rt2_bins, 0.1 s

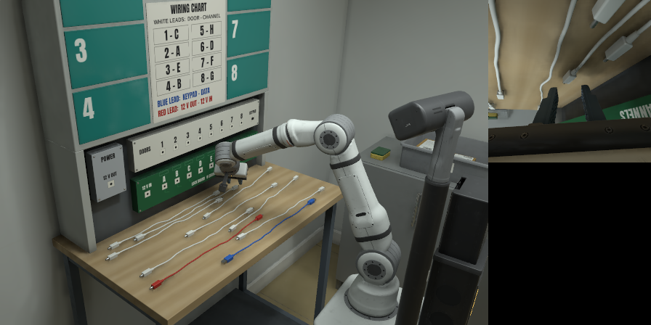R 637 -61 40, 28 -61 -74, 91 42 0, 33. Base. Camera -236 1134 774, 52 -75 -41, -81 -58 2

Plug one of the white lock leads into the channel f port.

0 128 127 123 128 128 128 179 128 128 128
